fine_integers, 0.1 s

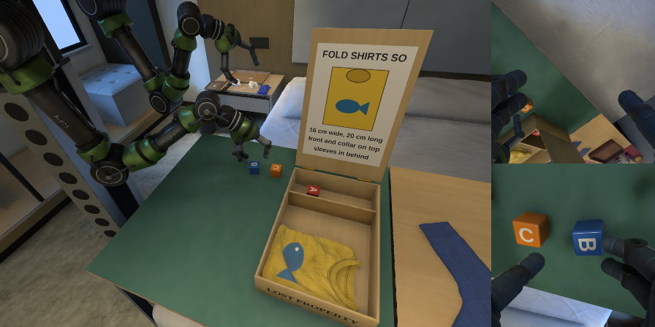R 577 -119 80, 24 11 -97, -97 12 -22, 52, tips 0 -35 145, 12 34 146, -12 33 146. L 548 121 275, 42 0 -91, 79 50 37, 84, tips 0 51 145, 12 -50 147, -12 -50 147. Base. Camera 603 -748 607, -7 75 -66, 100 3 -7
57714,-11931,7980,-19327,21451,-1122,5152,0,-3518,14500,1151,3364,14612,-1152,3325,14608,54804,12125,27468,13790,23805,3063,8442,0,5136,14543,1151,-4994,14701,-1152,-5038,14685,0,0,0

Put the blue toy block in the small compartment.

57035,-11013,4418,-19368,21420,-1078,5167,0,-3546,14503,1151,3399,14617,-1151,3359,14612,54830,12119,27454,13795,23808,3069,8497,0,5163,14541,1151,-5027,14700,-1152,-5040,14682,-3,17,2
